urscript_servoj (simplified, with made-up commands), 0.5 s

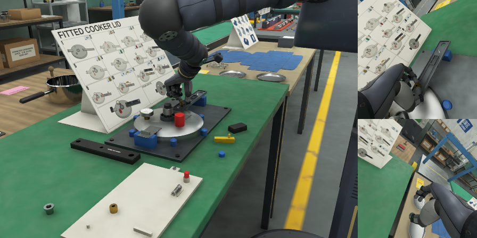R joints 86 102 -79 124 -101 62 -154, 419 -436 312, 0 0 -100, 100 0 0, 40, tips 15 19 124, 24 75 125, 6 74 125, -10 40 66, -21 39 60. L joints 72 48 -111 116 23 -49 75, 466 137 58, 0 0 -100, -92 39 0, 4, tips 18 -33 106, 19 -59 109, 6 -45 63, -10 -43 56, -22 -42 51. Torso joints 816. Camera -139 1004 457, 53 -75 -39, -82 -58 -1
right: servoj([1.5047, 1.7778, -1.3739, 2.1695, -1.7547, 1.0764, -2.6881])
right: rq_move(148)
right: set_thumb([0.015, 0.019, 0.124])
right: set_index([0.024, 0.075, 0.125])
right: set_middle([0.006, 0.074, 0.125])
right: set_ring([-0.010, 0.040, 0.066])
right: set_little([-0.021, 0.039, 0.060])
left: servoj([1.2573, 0.8419, -1.9311, 2.0227, 0.3961, -0.8562, 1.3143])
left: rq_move(245)
left: set_thumb([0.018, -0.033, 0.106])
left: set_index([0.019, -0.059, 0.109])
left: set_middle([0.006, -0.045, 0.063])
left: set_ring([-0.010, -0.043, 0.056])
left: set_little([-0.022, -0.042, 0.051])
set_torso([0.816])

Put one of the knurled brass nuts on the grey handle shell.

right: rq_move(147)
right: set_ring([-0.010, 0.040, 0.065])
left: servoj([1.2397, 0.8457, -1.9147, 2.0199, 0.3929, -0.8572, 1.3037])
left: rq_move(255)
left: set_thumb([0.018, -0.039, 0.103])
left: set_index([0.020, -0.051, 0.104])
left: set_ring([-0.010, -0.044, 0.056])
